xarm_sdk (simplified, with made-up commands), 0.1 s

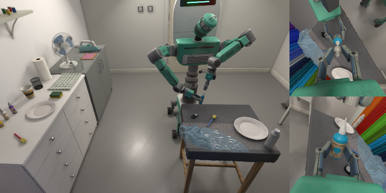R 539 -65 97, 50 81 -29, 86 -42 29, 33. L 518 -39 194, 22 -22 -95, -82 48 -30, 21. Base. Camera 1677 -527 1009, -80 -1 -60, 3 100 -4
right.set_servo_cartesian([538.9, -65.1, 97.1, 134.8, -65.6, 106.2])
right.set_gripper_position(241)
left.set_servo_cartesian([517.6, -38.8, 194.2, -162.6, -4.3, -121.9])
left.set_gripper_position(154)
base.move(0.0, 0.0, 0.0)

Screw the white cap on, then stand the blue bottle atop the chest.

right.set_servo_cartesian([538.7, -64.9, 97.4, 134.8, -65.6, 106.3])
right.set_gripper_position(0)
left.set_servo_cartesian([518.0, -41.8, 186.6, -162.4, -4.4, -122.0])
left.set_gripper_position(111)
base.move(0.0, 0.2, 0.0)
